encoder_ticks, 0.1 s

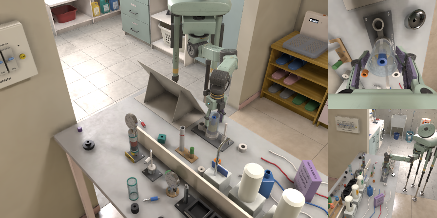R joints -29 106 86 50 80 103 125, 883 31 991, 2 -1 -100, -53 85 -1, 67. Torso joints 621. Base. Camera 1954 -187 1944, -77 -2 -64, -2 100 -1
1720,3260,3021,2616,2959,3219,3470,67,621,0,0,2048

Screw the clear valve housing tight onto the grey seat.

1720,3260,3021,2616,2959,3219,3470,47,621,0,0,2048
